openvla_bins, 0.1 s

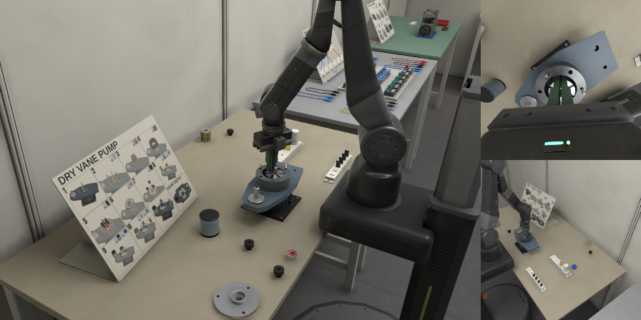R 95 21 1359, -1 88 48, 86 -23 45, 3. Base. Camera 799, 1 -88 -48

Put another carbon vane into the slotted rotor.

128 128 128 128 128 128 30 128 128 128
